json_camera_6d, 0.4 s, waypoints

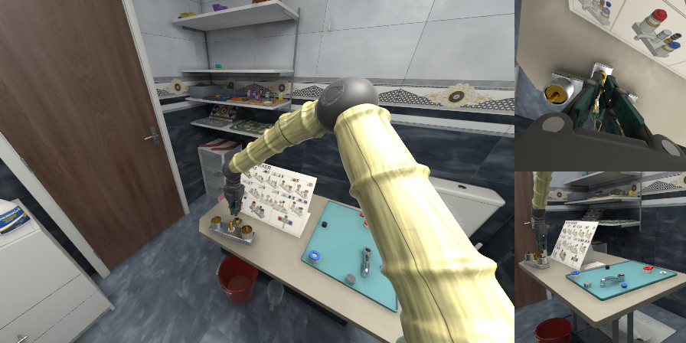R -106 189 843, 0 86 51, 93 18 -30, 8. Base. Camera 702, 0 -86 -51
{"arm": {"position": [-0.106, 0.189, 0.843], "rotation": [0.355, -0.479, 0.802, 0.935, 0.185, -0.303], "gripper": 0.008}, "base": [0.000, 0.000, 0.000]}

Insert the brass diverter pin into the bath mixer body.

{"arm": {"position": [-0.105, 0.202, 0.852], "rotation": [0.356, -0.482, 0.800, 0.934, 0.189, -0.302], "gripper": 0.000}, "base": [0.000, 0.000, 0.000]}
